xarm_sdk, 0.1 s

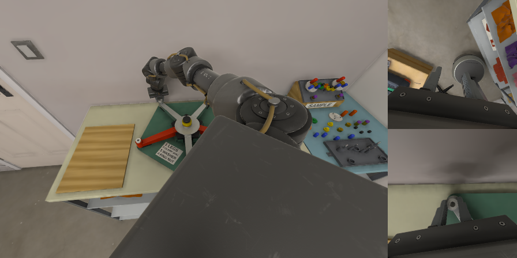R 674 -568 73, 28 -24 -93, -65 -76 0, 24. L 399 310 203, 0 0 -100, -12 -99 0, 51. Base. Head -57 52. Camera 91 -63 710, 33 -52 -79, -84 -54 0
right.set_servo_cartesian([673.7, -567.8, 72.8, 179.9, -22.0, -40.2])
right.set_gripper_position(189)
left.set_servo_cartesian([399.3, 310.2, 202.9, -179.8, 0.1, -6.7])
left.set_gripper_position(392)
base.move(0.0, 0.0, 0.0)
head.move(-57.2, 51.9)

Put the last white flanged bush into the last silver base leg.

right.set_servo_cartesian([673.2, -568.0, 72.6, 179.8, -22.0, -40.2])
right.set_gripper_position(100)
left.set_servo_cartesian([399.2, 310.0, 203.0, -179.8, 0.0, -6.7])
